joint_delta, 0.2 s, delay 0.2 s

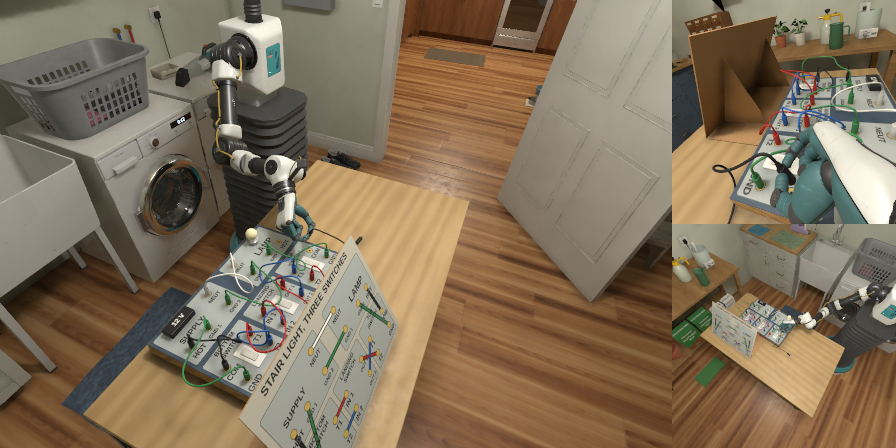R joints 22 35 82 -2 -58 103, 587 -560 97, 73 6 -68, 8 -100 0, 1, tips 18 35 106, 18 57 108, 7 45 62, -10 43 56, -22 42 51. Torso joints 368. Base. Camera 998 -1184 830, -35 65 -67, 87 49 3

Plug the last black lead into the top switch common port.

R516463428431570498499t501508496i502491494m500499501r500500500l501499501 B500500500
